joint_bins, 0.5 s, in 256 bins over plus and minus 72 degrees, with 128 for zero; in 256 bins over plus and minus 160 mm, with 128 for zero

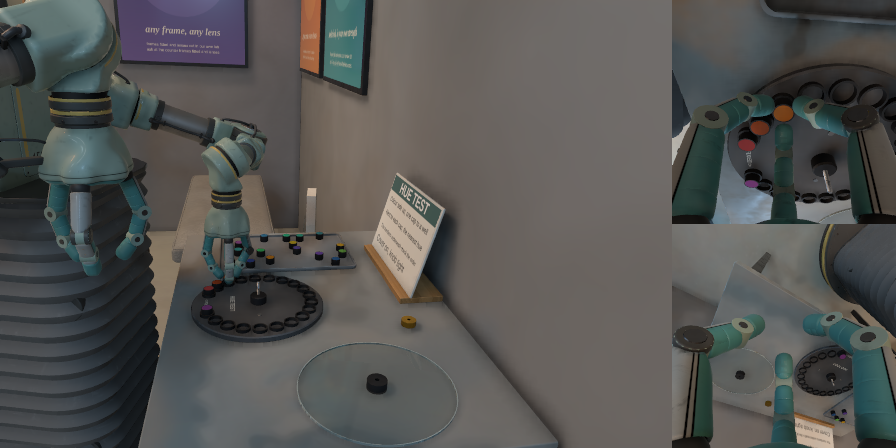R joints 96 67 -73 127 -125 134 85, 361 -321 254, 0 0 -100, -30 95 0, 39, tips 0 -28 147, 24 14 147, -24 14 147. L joints 67 31 -83 121 -149 118 98, 383 101 37, 0 0 -100, 64 76 0, 22, tips 0 18 146, 16 -9 146, -17 -10 146. Torso joints 257. Base. Camera 676 -838 491, -7 94 -33, 99 9 5

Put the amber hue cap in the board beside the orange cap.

128 128 128 128 128 128 128 71 128 128 128 128 128 128 128 128 128 132 149 131 123 139 120 104 47 128 130 128 129 127 128 128 128 128 128 128 128 128
